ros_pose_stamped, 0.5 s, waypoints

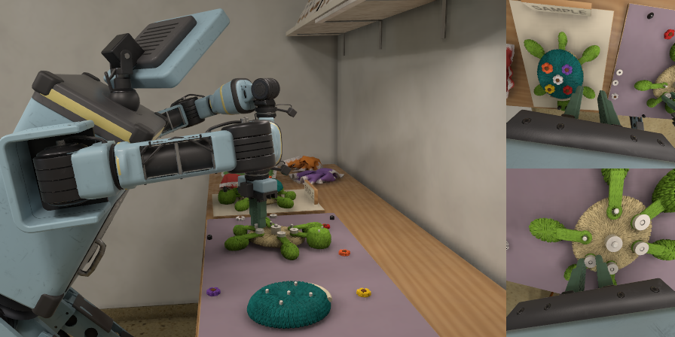R 448 83 59, 0 0 -100, 54 -84 0, 20. L 507 373 192, -1 -1 -100, -13 -99 1, 28. Base. Camera 353 -1102 440, 7 98 -19, 100 -8 -3
right_pose: {position: {x: 0.4480, y: 0.0828, z: 0.0594}, orientation: {x: 0.960, y: 0.281, z: 0.000, w: 0.002}}
right_gripper: {position: 0.0196}
left_pose: {position: {x: 0.5066, y: 0.3733, z: 0.1919}, orientation: {x: 0.998, y: -0.063, z: -0.002, w: 0.005}}
left_gripper: {position: 0.0280}
base: {forward: 0.0000, left: 0.0000, turn_left: 0.000}

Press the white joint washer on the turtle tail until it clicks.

right_pose: {position: {x: 0.4480, y: 0.0828, z: 0.0574}, orientation: {x: 0.960, y: 0.278, z: 0.002, w: 0.006}}
right_gripper: {position: 0.0349}
left_pose: {position: {x: 0.5056, y: 0.3724, z: 0.1915}, orientation: {x: 0.998, y: -0.064, z: -0.003, w: 0.005}}
base: {forward: 0.0001, left: 0.0005, turn_left: 0.000}
